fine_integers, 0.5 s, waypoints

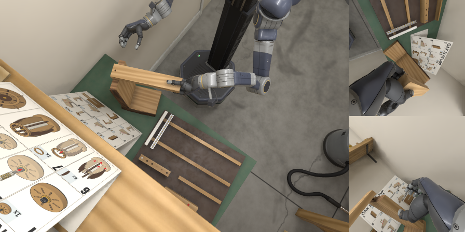R 541 -200 1148, 84 48 -24, 49 -87 0, 53, tips 15 13 124, 21 80 125, 4 81 126, -13 80 122, -27 83 109. L 575 92 1203, 55 -82 14, -19 4 98, 15, tips 14 -24 124, 20 -58 125, 3 -50 125, -12 -53 121, -28 -50 109. Base. Camera 819 352 2103, -17 -16 -97, -68 73 0
54088,-19968,114820,-21816,-5759,-17005,5266,1545,1292,12418,2102,8032,12511,409,8083,12557,-1277,8050,12151,-2695,8286,10892,57523,9165,120335,14220,3317,5980,1517,1450,-2378,12426,1971,-5762,12546,317,-5029,12525,-1185,-5311,12146,-2776,-5047,10875,0,0,0

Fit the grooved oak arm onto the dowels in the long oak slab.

54066,-19954,114838,-21808,-5753,-17008,5272,1551,1293,12419,2098,8036,12509,412,8087,12554,-1274,8066,12154,-2701,8300,10890,57517,9041,120201,14102,3186,6090,50,1565,-6208,10923,1971,-3265,11286,417,-4327,12190,-1096,-4577,11868,-2756,-5127,10874,1,-4,-3
